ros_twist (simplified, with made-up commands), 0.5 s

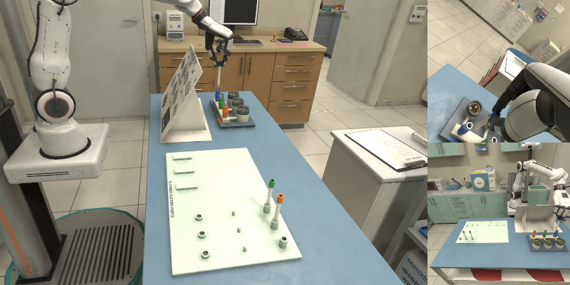R 667 241 216, 6 -2 -100, 100 1 6, 0, tips 22 52 176, 23 80 178, 9 64 89, -14 61 79, -31 59 73. Base. Camera 440 -939 541, 15 84 -52, 99 -16 4

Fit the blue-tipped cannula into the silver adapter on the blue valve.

twist: {linear: {x: -0.001, y: 0.027, z: -0.007}, angular: {x: 0.00, y: -0.02, z: 0.00}}
gripper: {position: 0.000}
thumb: {thumb_x: 0.000, thumb_y: 0.000, thumb_z: 0.000}
index: {index_x: 0.000, index_y: 0.000, index_z: 0.000}
middle: {middle_x: 0.000, middle_y: 0.000, middle_z: 0.000}
ring: {ring_x: 0.000, ring_y: 0.000, ring_z: 0.000}
little: {little_x: 0.000, little_y: 0.000, little_z: 0.000}
cmd_vel: {linear: {x: 0.000, y: 0.000}, angular: {z: 0.000}}
